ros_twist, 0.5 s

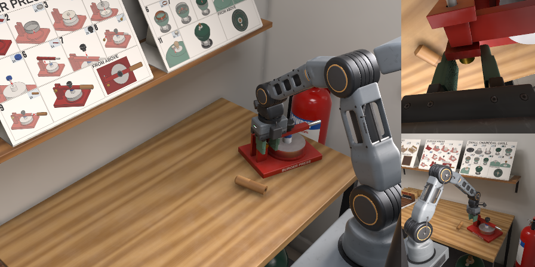R 480 -122 94, -1 1 -100, -37 -93 -1, 35. Base. Camera -263 987 1068, 55 -60 -57, -74 -68 0

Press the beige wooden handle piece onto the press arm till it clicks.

twist: {linear: {x: -0.019, y: 0.031, z: 0.060}, angular: {x: 0.00, y: 0.00, z: 0.13}}
gripper: {position: 0.049}
cmd_vel: {linear: {x: 0.000, y: 0.000}, angular: {z: 0.000}}
